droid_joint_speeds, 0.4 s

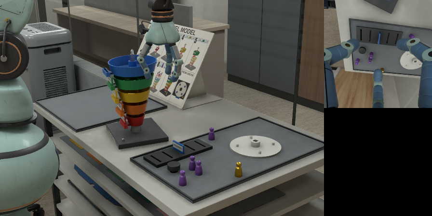R joints 16 8 116 3 49 3, 375 -111 1020, -1 0 -100, 93 -37 -1, 69, tips 0 -43 147, 37 21 147, -37 21 147. Torso joints 275. Base. Camera -327 -1188 1389, 51 79 -34, 83 -55 -3

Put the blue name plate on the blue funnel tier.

[0.20, 0.52, 0.14, 0.09, -0.66, -1.00, 0.51, 0.000, 0.000, 0.000, 0.000, 0.000, 0.000, 0.000, 0.000, 0.000, 0.000, 0.000, 0.000, 0.000]
